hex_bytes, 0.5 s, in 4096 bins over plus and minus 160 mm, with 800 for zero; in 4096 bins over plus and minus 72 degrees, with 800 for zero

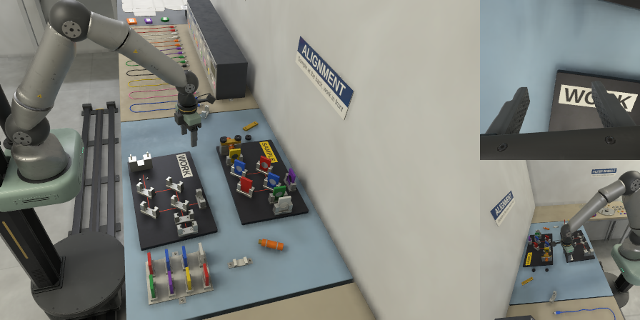R -136 784 973, 0 100 0, 54 0 -84, 70. Base. Camera 869, 4 67 74, 100 -7 0

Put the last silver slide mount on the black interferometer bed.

B883C77F68037FFA495D7800800800
